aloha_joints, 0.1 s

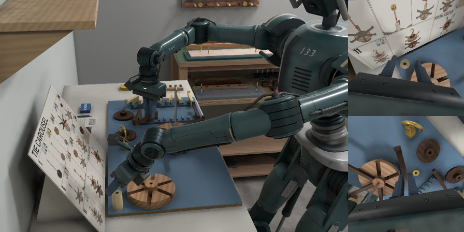R joints 89 41 -94 85 -90 86 1, 526 -225 115, -1 -1 -100, 68 -73 0, 11. L joints 93 24 -118 57 -57 34 -25, 686 132 87, 43 -41 -80, -70 -72 -1, 48. Torso joints 438. Base. Camera 759 1068 756, -22 -87 -44, -97 24 1
[1.615, 0.417, -2.062, 0.994, -0.994, 0.597, -0.441, 0.44, 1.557, 0.710, -1.644, 1.477, -1.578, 1.500, 0.013, 0.10, 0.438, 0.000, 0.000, 0.000]

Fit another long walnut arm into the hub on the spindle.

[1.616, 0.417, -2.063, 0.995, -0.994, 0.597, -0.441, 0.44, 1.561, 0.620, -1.636, 1.465, -1.572, 1.522, 0.240, 0.00, 0.438, 0.000, 0.000, 0.000]
